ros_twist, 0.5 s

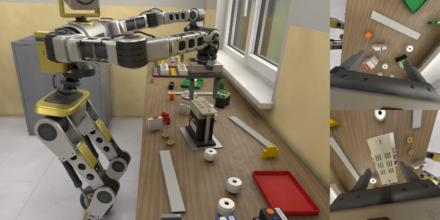R 542 -156 176, 0 0 -100, -95 -31 0, 80. L 505 249 225, 0 0 -100, 95 31 0, 110. Base. Camera 480 -1080 502, -8 92 -39, 99 10 3

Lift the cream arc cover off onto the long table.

right_twist: {linear: {x: 0.000, y: -0.001, z: -0.075}, angular: {x: 0.00, y: 0.00, z: 0.00}}
right_gripper: {position: 0.080}
left_twist: {linear: {x: 0.000, y: 0.000, z: 0.000}, angular: {x: 0.00, y: 0.00, z: 0.00}}
left_gripper: {position: 0.110}
cmd_vel: {linear: {x: 0.000, y: 0.000}, angular: {z: 0.000}}
